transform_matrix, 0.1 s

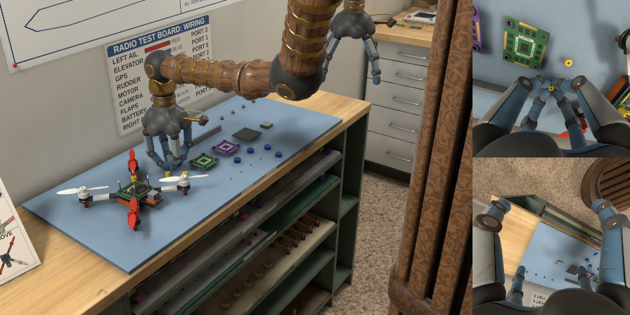R 602 -354 1061, 0 0 -100, 0 100 0, 195, tips 0 -110 179, 109 0 179, 0 109 179, -109 0 179. L 694 222 891, 0 0 -100, -99 14 0, 11, tips 0 15 179, 15 0 179, 0 -15 179, -15 0 179. Base. Camera -449 736 1598, 73 -47 -49, -55 -83 -3
right matrix: -1.000 0.000 -0.002 0.602 0.000 1.000 0.001 -0.354 0.002 0.001 -1.000 1.061; gripper: 0.195; thumb: 0.000 -0.110 0.179; index: 0.109 0.000 0.179; middle: 0.000 0.109 0.179; ring: -0.109 0.000 0.179
left matrix: -0.143 -0.990 -0.003 0.694 -0.990 0.143 -0.003 0.222 0.003 0.002 -1.000 0.891; gripper: 0.011; thumb: 0.000 0.015 0.179; index: 0.015 0.000 0.179; middle: 0.000 -0.015 0.179; ring: -0.015 0.000 0.179
base: 0.000 0.000 0.000

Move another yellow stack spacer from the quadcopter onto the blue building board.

right matrix: -1.000 0.000 -0.001 0.602 0.000 1.000 0.001 -0.353 0.001 0.001 -1.000 1.061
left matrix: -0.140 -0.990 -0.002 0.694 -0.990 0.140 -0.003 0.222 0.004 0.002 -1.000 0.891; gripper: 0.020; thumb: 0.000 0.021 0.179; index: 0.021 0.000 0.179; middle: 0.000 -0.020 0.179; ring: -0.021 0.000 0.179
